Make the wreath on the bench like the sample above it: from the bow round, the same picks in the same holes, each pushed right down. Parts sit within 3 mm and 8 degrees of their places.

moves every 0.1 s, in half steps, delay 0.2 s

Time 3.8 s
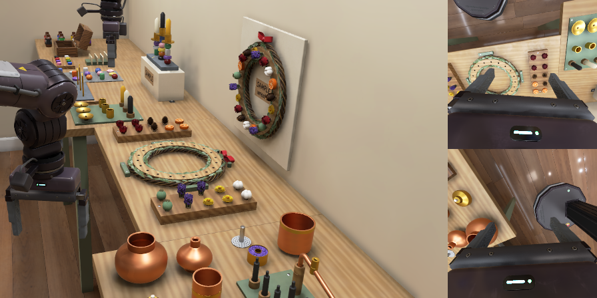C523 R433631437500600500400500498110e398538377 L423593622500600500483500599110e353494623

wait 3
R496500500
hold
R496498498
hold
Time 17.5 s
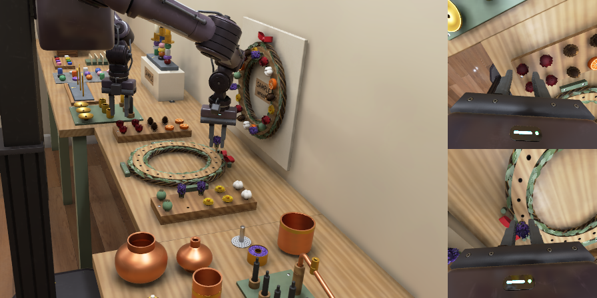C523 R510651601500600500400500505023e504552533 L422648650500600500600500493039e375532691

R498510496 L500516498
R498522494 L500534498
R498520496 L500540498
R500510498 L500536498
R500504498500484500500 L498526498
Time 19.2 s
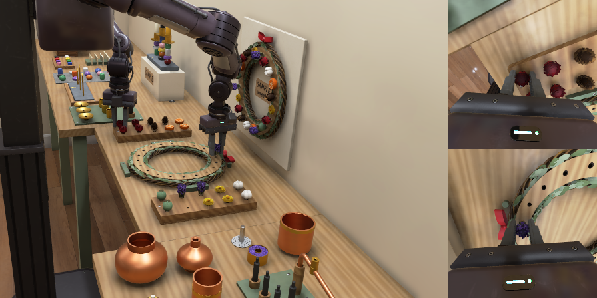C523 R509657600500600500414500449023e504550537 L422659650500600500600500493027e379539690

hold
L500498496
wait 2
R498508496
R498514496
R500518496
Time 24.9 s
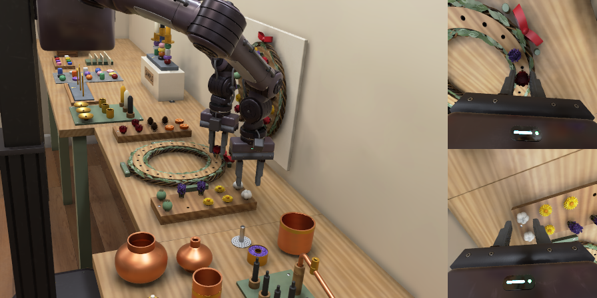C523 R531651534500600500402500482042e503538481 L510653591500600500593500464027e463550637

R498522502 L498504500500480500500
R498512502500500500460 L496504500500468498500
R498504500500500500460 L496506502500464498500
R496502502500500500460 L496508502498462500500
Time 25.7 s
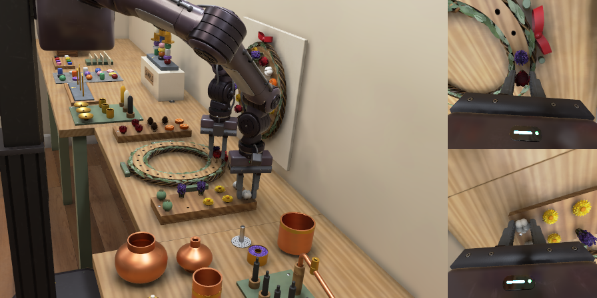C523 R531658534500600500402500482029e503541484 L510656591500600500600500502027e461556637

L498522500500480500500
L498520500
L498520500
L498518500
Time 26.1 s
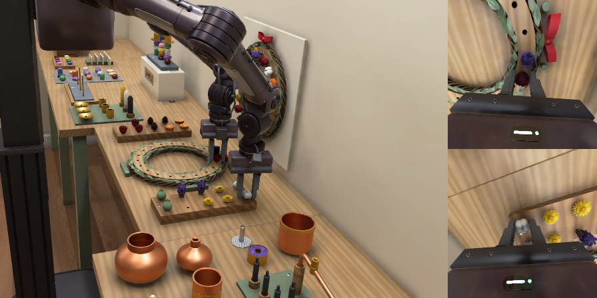C523 R531658534500600500402500482029e503541484 L510659591500600501598500522027e460558635

hold
hold
hold
hold
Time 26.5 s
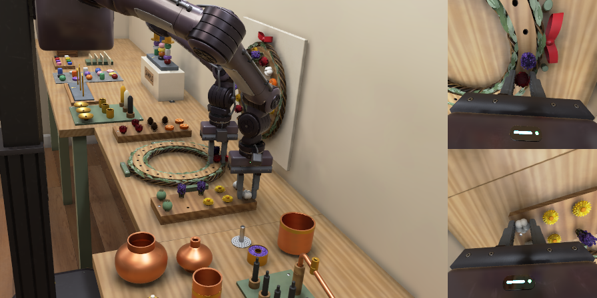C523 R531658534500600500402500482029e503541484 L510660591500600500598500522027e460558634

hold
R500500502
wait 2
L498506502500502498513
L498502502
L498500502500500500500
R498498500
R498482500
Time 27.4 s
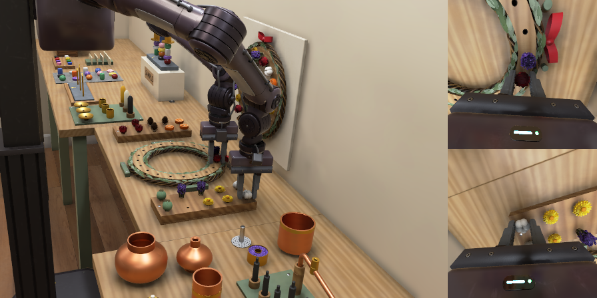C523 R532658534500600500402500482029e503541484 L510660591500600500598500522032e460558635

R498458502
R496428504 L496496500
R493412512500502498500 L496492500
R478432541 L496478502
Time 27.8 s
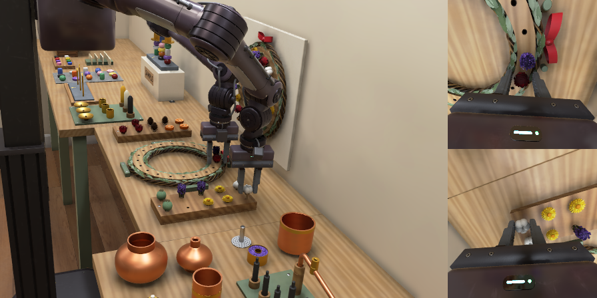C523 R532650534500600501402500482029e503537480 L510660591500600500598500522040e460558635

R461464572498502500500e522496541 L496460506
R454486592498502500500e529504563 L489440522498504500500
R451496598500502500500 L480430541498510500505
R449498598500502502500 L467448567500514500500
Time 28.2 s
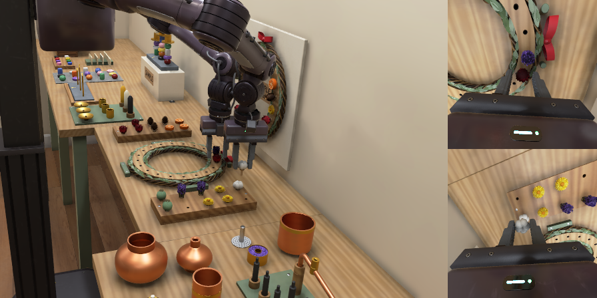C523 R525640548501600500401501484029e506535486 L509652593500600500598500521040e460555641

R450498594500504502500 L458476584500516500500e470478581
R450498594 L454492594500516500500
R452504590500502498500 L454498596500516500500
R461520572500502498500 L454498594500516500500
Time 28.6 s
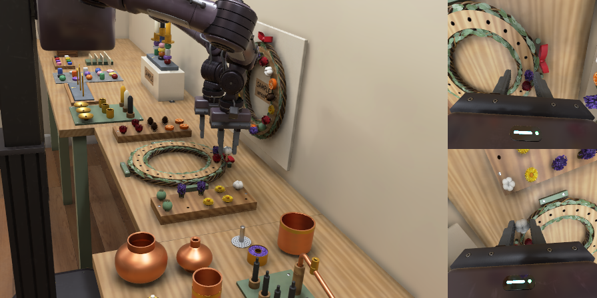C523 R514640569500600500401500487029e510540503 L502644610501600500600499509045e453550660

R474536553502502500500 L454500594500516502500
R485538525502502500500 L456500594500516502500
R496530506500502500500e495514520 L456500592500516500500
R498516498e499502512 L456498590500516500500
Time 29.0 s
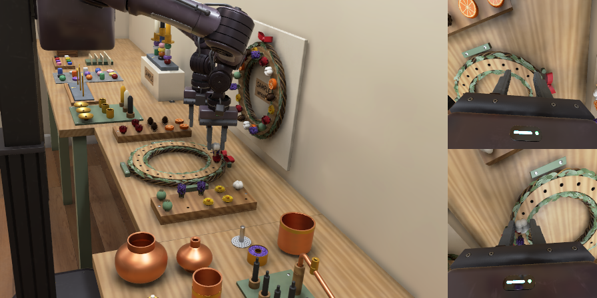C523 R508647582500600500401500488029e509546515 L492644632500600500600500497045e440546676

R498504498 L456500590502516500500
L460504584502516500500e448478534
L465506570500516500500e459480524
L476510547500514500500
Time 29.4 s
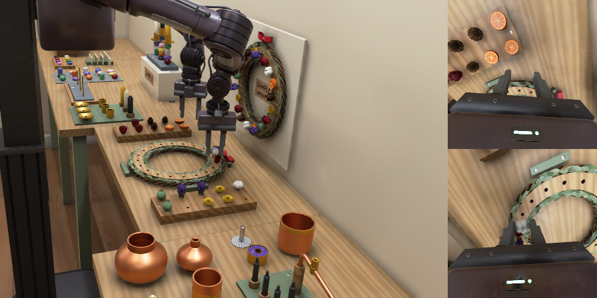C523 R508649582500600500401500489029e509546516 L482645652500600500599500484045e426542686

L487514525500510500500
L494510510
hold
hold
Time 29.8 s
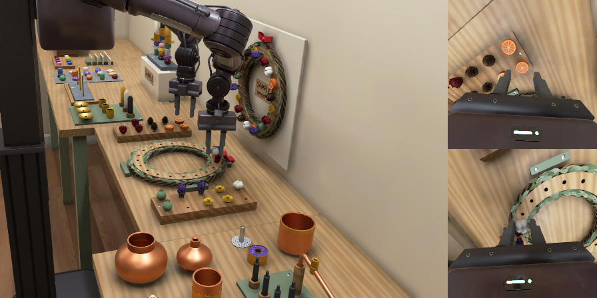C523 R508649582500600500401500489029e509546516 L479648659500600500597500476045e421540688

hold
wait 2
R498498496 L500498494
R498498494
hold
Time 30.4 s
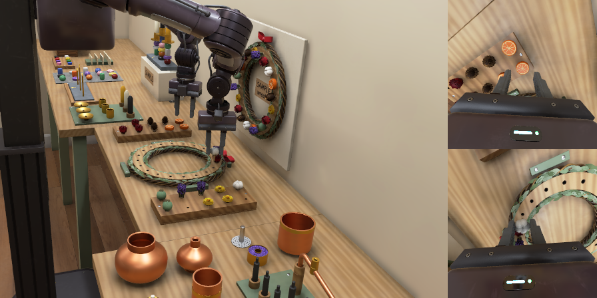C523 R508649582500600500401500489029e509546516 L479648659500600500597500476045e421541688

hold
hold
R498510498 L498518498
R498520496 L498538498
R498522496 L498544500
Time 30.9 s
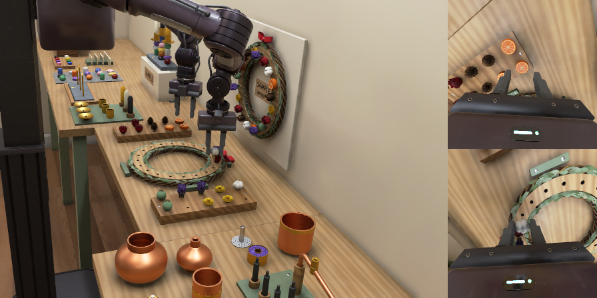C523 R508649581500600500401500489029e509546516 L479648659500600500597500476045e422541687

R498520498 L500538498
R498514496 L500526498
R498508496500502500500 L498514498500502500460
R498506498500516500500 L498506498500500500460
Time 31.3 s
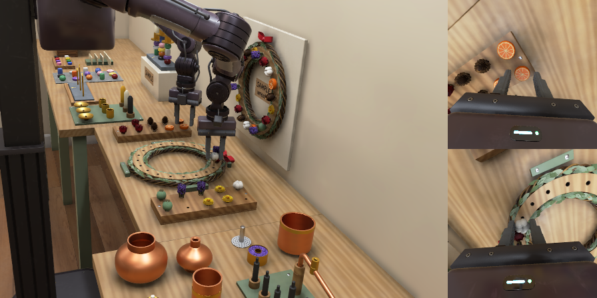C523 R508654581500600500401500489029e508548516 L479657659500600500597500476045e424546685

R498504500502532500500 L498504498500500500460
R500506498502538500500
R500508496500538500500
R500510496500538500500 L498500498502500500468
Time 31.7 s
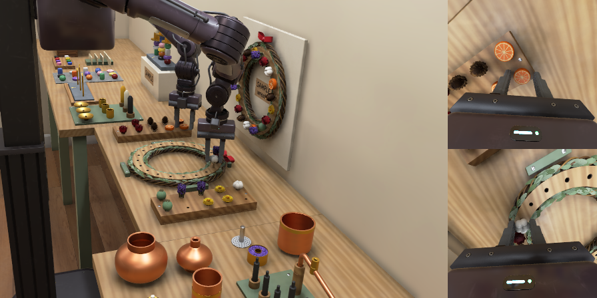C523 R508655581500600500400500505029e507551516 L479659659500600499597500476038e424546685

R498514496500538500500
R498516496500538500500 L500498498500500500500
R498518496500536500500
R500520496500522500500
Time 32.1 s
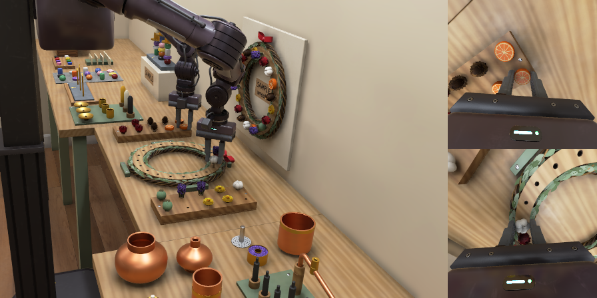C523 R508656581500600500406500533029e506554515 L479659659500600500597500476031e424546685

R498522496
R498524494
R498524494
R498522494498500500500
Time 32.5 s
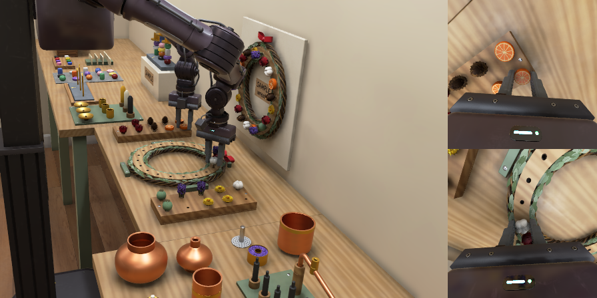C523 R508658582500600501411500546029e505555515 L479659659500600500597500476031e424546685

R498522494e497504512
Re500502508
hold
hold
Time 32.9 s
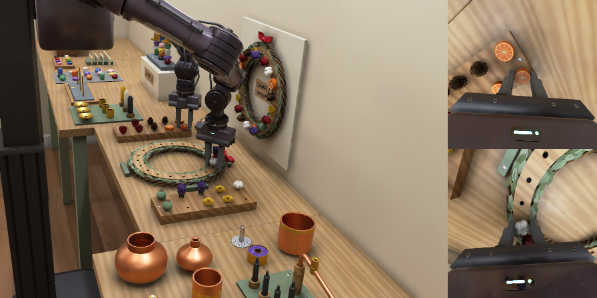C523 R508660582500600500411500546029e505556516 L479659659500600500597500476031e424546685

hold
R498508494500500500513
R498502494
hold
R498500494
